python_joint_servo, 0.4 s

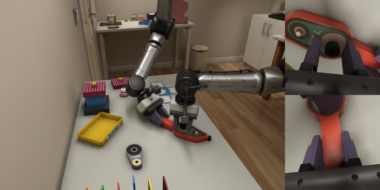R joints -31 23 -11 95 77 -64 72, 149 -185 28, -2 80 -60, 100 3 0, 31. L joints -11 -3 -60 89 -10 -87 80, 143 -95 40, 0 0 -100, 34 -94 0, 38. Torso joints 654. Base. Camera 703 209 519, -65 -58 -49, -65 76 -3
right.servo_j([-0.536, 0.409, -0.187, 1.659, 1.337, -1.113, 1.248])
right.gripper.move(0.031)
left.servo_j([-0.187, -0.053, -1.043, 1.559, -0.183, -1.511, 1.395])
left.gripper.move(0.038)
torso.move(0.654)
base.move(0.000, 0.000, 0.000)

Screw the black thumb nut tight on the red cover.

right.servo_j([-0.535, 0.408, -0.187, 1.656, 1.340, -1.114, 1.245])
right.gripper.move(0.000)
left.servo_j([-0.270, -0.102, -0.939, 1.567, -0.276, -1.481, 1.682])
left.gripper.move(0.000)
